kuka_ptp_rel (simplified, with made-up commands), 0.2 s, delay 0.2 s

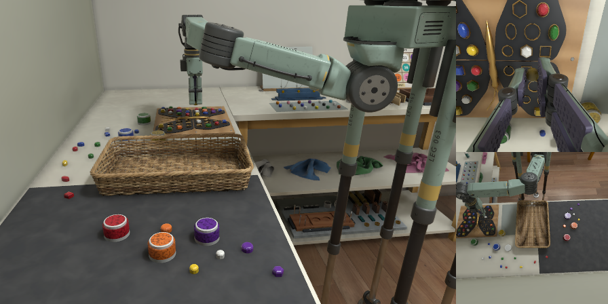R joints 25 104 91 78 76 93 92, 481 -534 109, 0 1 -100, 26 97 1, 13. Torso joints 610. Base. Camera 868 635 437, -37 -84 -40, -92 40 0

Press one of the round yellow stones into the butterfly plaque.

PTP_REL {A1 0.91, A2 -1.58, A3 1.32, A4 -0.26, A5 1.32, A6 -1.46, A7 -0.20}
GRIP(0.4)
